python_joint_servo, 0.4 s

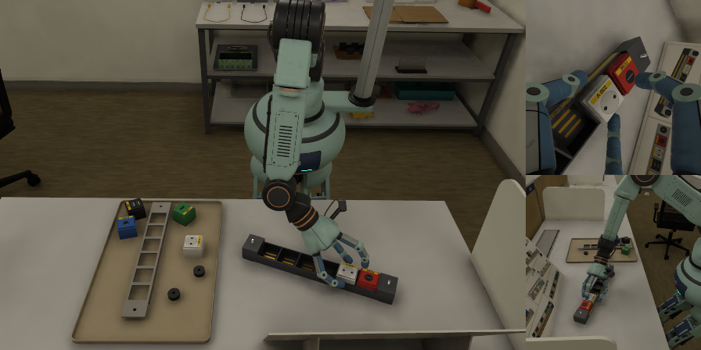R joints 9 42 112 89 47 -98, 486 94 53, 30 67 -68, 92 -3 38, 65, tips 0 -42 147, 32 18 146, -37 22 147. Torso joints 244. Base. Camera 1164 -128 855, -79 2 -62, 1 100 2
arm.servo_j([0.163, 0.732, 1.959, 1.557, 0.819, -1.716])
arm.gripper.move(0.065)
arm.move_thumb(0.000, -0.042, 0.147)
arm.move_index(0.032, 0.018, 0.146)
arm.move_middle(-0.037, 0.022, 0.147)
torso.move(0.244)
base.move(0.000, 0.000, 0.000)

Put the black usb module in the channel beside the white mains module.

arm.servo_j([0.173, 0.696, 1.974, 1.525, 0.826, -1.687])
arm.gripper.move(0.066)
arm.move_thumb(0.000, -0.041, 0.147)
arm.move_index(0.035, 0.020, 0.147)
arm.move_middle(-0.036, 0.021, 0.147)
